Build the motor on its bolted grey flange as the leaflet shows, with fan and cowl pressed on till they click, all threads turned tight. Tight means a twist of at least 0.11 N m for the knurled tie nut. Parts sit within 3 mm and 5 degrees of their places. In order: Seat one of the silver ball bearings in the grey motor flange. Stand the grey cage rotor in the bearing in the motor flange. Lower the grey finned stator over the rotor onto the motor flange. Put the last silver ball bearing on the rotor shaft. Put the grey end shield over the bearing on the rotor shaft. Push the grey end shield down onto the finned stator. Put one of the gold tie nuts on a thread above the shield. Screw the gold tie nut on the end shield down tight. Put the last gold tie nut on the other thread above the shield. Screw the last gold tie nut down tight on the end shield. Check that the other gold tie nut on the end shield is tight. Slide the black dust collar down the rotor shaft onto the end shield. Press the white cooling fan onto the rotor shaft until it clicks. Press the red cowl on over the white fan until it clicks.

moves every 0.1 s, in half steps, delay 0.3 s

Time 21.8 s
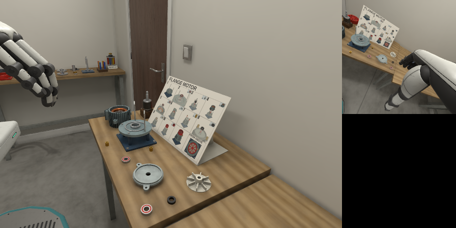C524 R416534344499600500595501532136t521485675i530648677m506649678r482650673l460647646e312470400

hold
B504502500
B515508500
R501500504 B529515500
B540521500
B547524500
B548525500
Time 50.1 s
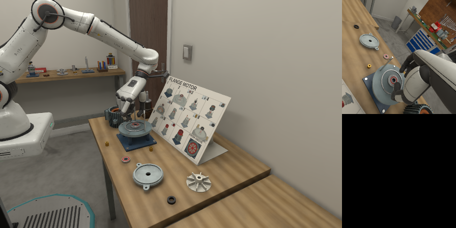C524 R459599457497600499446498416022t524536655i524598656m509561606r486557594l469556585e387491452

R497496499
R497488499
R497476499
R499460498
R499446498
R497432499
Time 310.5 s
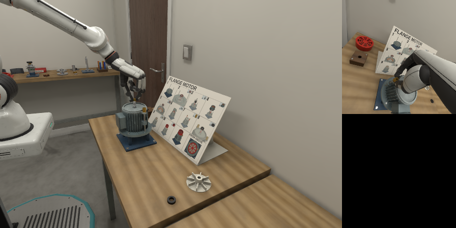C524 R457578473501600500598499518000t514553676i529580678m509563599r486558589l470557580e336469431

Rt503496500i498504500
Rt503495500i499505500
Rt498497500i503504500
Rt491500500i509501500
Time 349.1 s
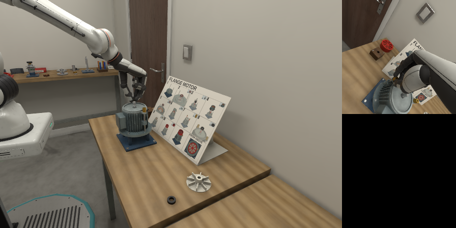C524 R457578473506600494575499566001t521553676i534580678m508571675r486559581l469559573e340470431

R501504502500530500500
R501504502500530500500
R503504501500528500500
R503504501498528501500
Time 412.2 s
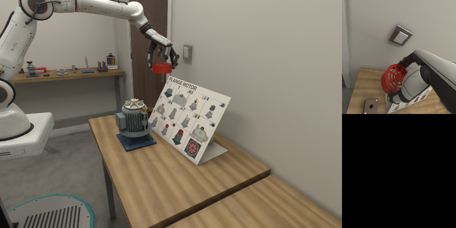C524 R487549528501600500600499507107t522505677i534638680m508631678r485561579l469560572e370482458

R459492394498480501500
R459490394500480500500
R458492392501482502500
R458494392499482503500
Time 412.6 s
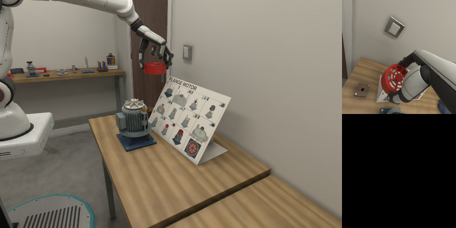C524 R478546505500600500597499523107t522505677i534638680m508631678r485561579l469560572e356473442

R458500392497482503500
R459514396499484503500
R461530401499488503500
R470548419499490503500
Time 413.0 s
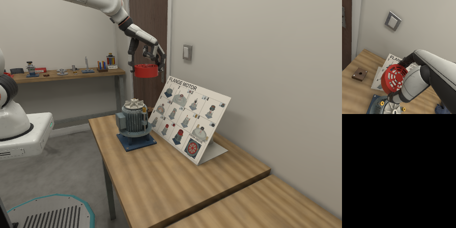C524 R470544485501600501593499536107t522505677i534638680m508631678r485561579l469560572e341470433

R478560442497492503500
R486562465497494503500
R493550481498496501500
R497536492
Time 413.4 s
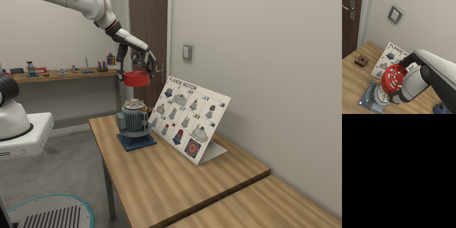C524 R462549463501600501589498546107t522505677i534638680m508631678r485561579l469560572e332469430

R499526496
R497514499
hold
hold
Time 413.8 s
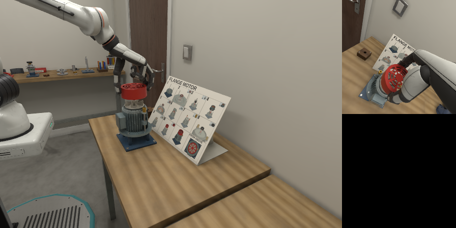C524 R459562456500600501587499550107t522505677i534638680m508631678r485561579l469560572e333469430

hold
hold
R500498500
R501498502
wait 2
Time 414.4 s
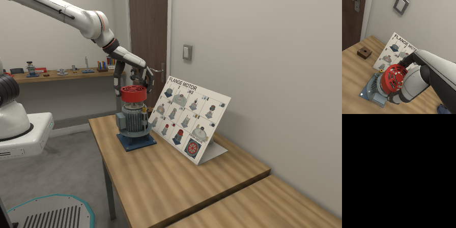C524 R459564456500600500587500550107t522505677i534638680m508631678r485561579l469560572e334469430

hold
R499500498i498496501m501484499
R499504498503500501500
R499506498
R499506498503500501500
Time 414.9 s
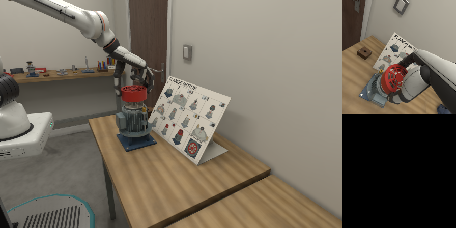C524 R459564457500600500587500550107t522505677i534638680m508631678r485561579l469560572e334469430

R498506501503498501500
R498508501
R499508498
R499508498
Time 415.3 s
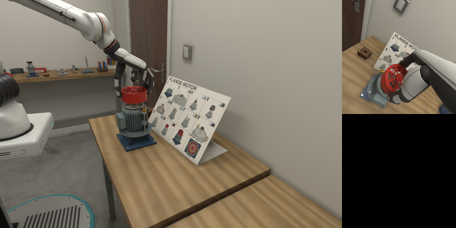C524 R459565456499600502587500550108t522505677i532638680m509631678r485561579l469560572e335469430

R498508501
R498508501
R499508498
R499508498t499523499i500496500
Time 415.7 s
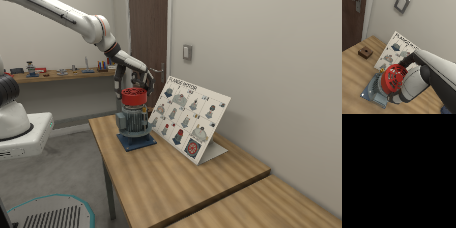C524 R459567456499600502586500551108t522505677i532638680m509631678r485561579l469560572e336469430

R497508499
R498508501
R498506501
R500506500t501527500i499498500m500487499
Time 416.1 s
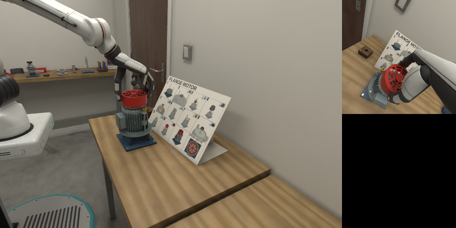C524 R459569456499600502586500551108t521504677i533638680m509630678r485561579l469560572e337469430

R499506498
R499508498
R499508498
R498508501
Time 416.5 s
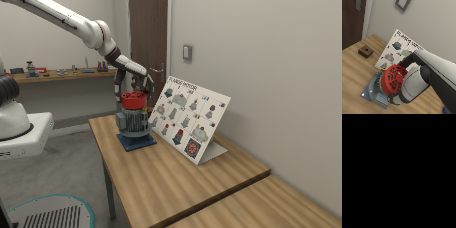C524 R459571457499600502586500551108t520503677i533637680m509629678r485561579l469560572e338469430

R498508501
R497508499
R499508498
R499498498
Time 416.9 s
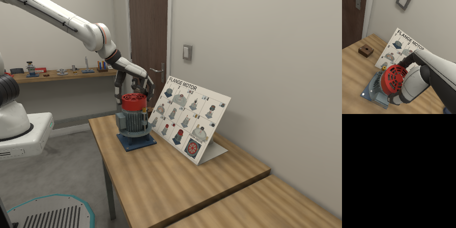C524 R459573457499600502586500551108t520503677i533637680m509629678r485561579l469560572e338469430

R497496499t502526500
hold
hold
hold
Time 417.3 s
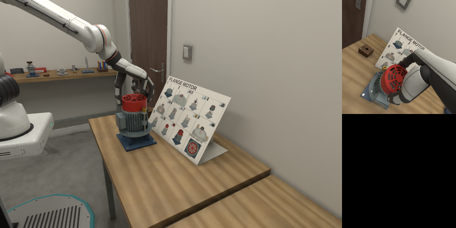C524 R459574457499600503586500551108t521504677i533637680m509630678r485561579l469560572e339469430

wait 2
Rt501536498i499492501m500481498
R497502497t502539498i499491502m500480498
hold
R499504498
R499504498
hold
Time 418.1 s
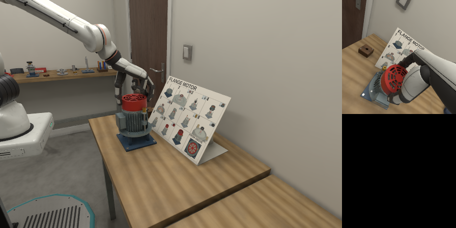C524 R459574457499600503586500551107t522504677i533637681m508630678r485561579l469560572e339469430

R499506498
hold
R497508499
R497510499t500538497m500478497
R497512499
R499514498
R499516498
hold
R497518499
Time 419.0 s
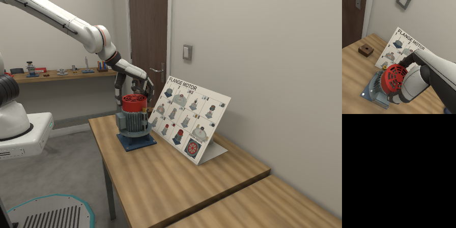C524 R459575457499600503586500550107t523505677i533637681m508630678r485561579l469560572e339469430

R497520499
R497522499i500488502m500480498
R499524498
hold
R497526499
R498528501
hold
R499530498
R499532498
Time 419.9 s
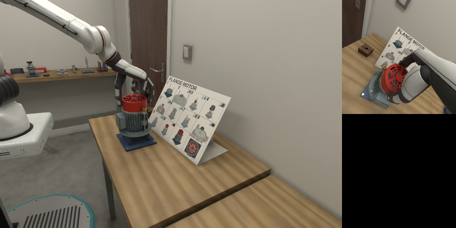C524 R459575456499600503586499550106t523505677i533635681m509630678r485561579l469560572e340469430

hold
R499534498
R499536498
R497538499
R502500499
R500500500
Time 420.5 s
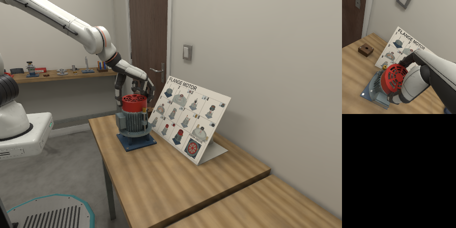C524 R460576457499600502586500550106t523505677i534635681m509630677r485561579l469560572e340470430

hold
hold
hold
hold
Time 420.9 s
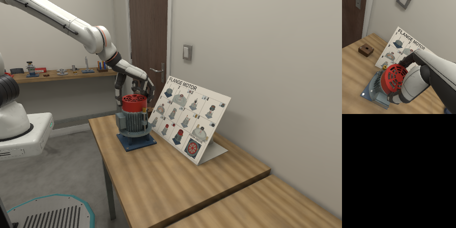C524 R459575457499600502586500551106t523505677i534634681m509630678r485561579l469560572e339470430

R499502498t500531499i499493501m500484499
Rt500512501i500497501m500494500
Rt500499500i500501500m500500501
R499500498t500499500m500501500
R497492499t500499500i499500500m500502500
R497478499t500498500i500499500m500502500
R497456499t500494500i500501500m500506500r500499501l500499501
R497438499t499487500i500508498m500511500r500500505l501497504
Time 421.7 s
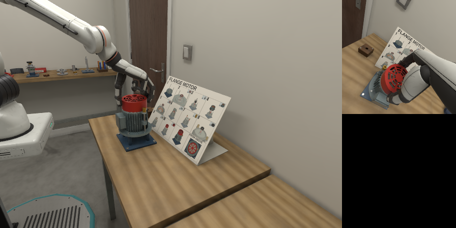C524 R459575457499600503586500551111t523503677i534638680m509632678r485561579l469560572e339470430

R495422498i500513497r500498505l502496506
R487420492r500497509l501499506
R468428481t499499500m500501500r500499506l500499503
R450442473i500502500r500500505l500500502
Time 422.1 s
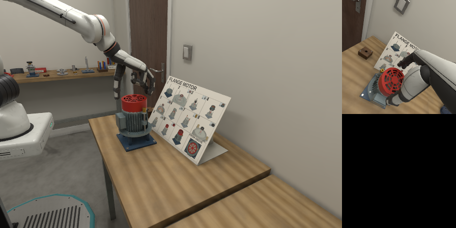C524 R459564456499600502586500550127t522492677i533640680m509641678r486560583l469558575e336469430

R445460469i500501500r500500503l501500502
R448476472501500502500r500500503l501500502
R460488478i500499500r500500503l501500502
R474494486i500498501r500499502l500500502
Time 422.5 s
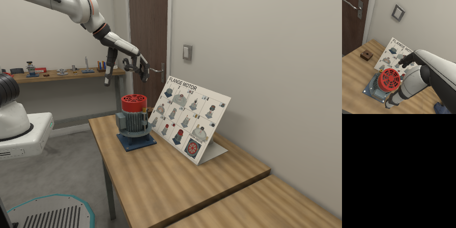C524 R453551453500600503586499550135t521489677i534648677m509644678r486558590l469556580e325470430

Ri500498501l500500502
R497500497i500497501l500500502
hold
R500500500l501499501
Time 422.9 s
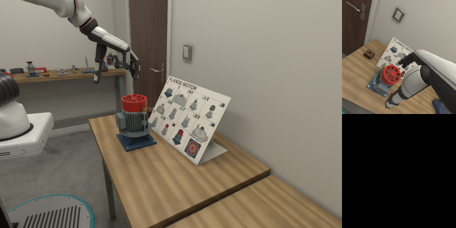C524 R444547448500600503586499550134t521489677i534647678m509644678r486558593l469556582e316471431

hold
hold
hold
hold
